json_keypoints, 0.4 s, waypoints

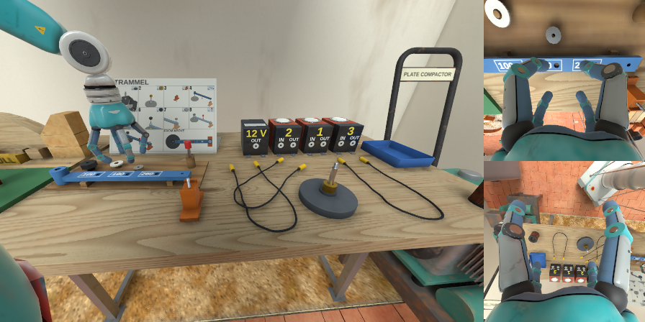R 422 -268 415, 0 0 -100, 0 100 0, 126, tips 0 -73 123, 72 0 123, 0 72 123, -72 0 123. L 279 516 97, 0 1 -100, 99 -15 0, 62, tips 0 38 123, 38 0 123, 0 -38 123, -37 0 123. Base. Head 36 28. Camera 150 54 276, 71 52 -47, 59 -81 0
{"right": {"points": [421.8, -268.5, 535.1, 421.7, -341.4, 415.0, 421.6, -195.3, 415.2], "thumb": [0.0, -72.6, 123.2], "index": [72.4, 0.0, 123.3], "middle": [0.0, 72.4, 123.3], "ring": [-72.4, 0.0, 123.3]}, "left": {"points": [278.7, 514.9, 217.2, 319.3, 509.6, 97.2, 238.3, 521.9, 97.3], "thumb": [0.0, 37.6, 122.9], "index": [37.8, 0.0, 123.0], "middle": [0.0, -37.7, 122.6], "ring": [-37.2, 0.0, 123.0]}, "base": [0.0, 0.0, 0.000], "head": [0.627, 0.489]}

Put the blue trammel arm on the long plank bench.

{"right": {"points": [421.6, -268.5, 535.3, 421.4, -341.4, 415.1, 421.3, -195.3, 415.4]}, "left": {"points": [280.5, 516.8, 156.7, 320.5, 511.6, 36.5, 239.4, 522.9, 37.0], "thumb": [0.0, 37.9, 122.7], "index": [38.1, 0.0, 123.0], "middle": [0.0, -38.2, 122.6], "ring": [-36.9, 0.0, 122.9]}}
